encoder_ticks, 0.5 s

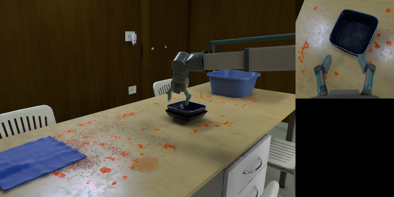R joints -10 84 133 133 -30 -69 -93, 840 33 130, 35 -41 -85, -90 -39 -18, 74. Torso joints 659. Base. Camera 170 950 437, 67 -70 -26, -72 -69 0
1934,3003,133,133,1711,1262,985,74,659,0,0,2048

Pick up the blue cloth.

1911,3008,152,152,1759,1345,732,74,659,0,0,2048
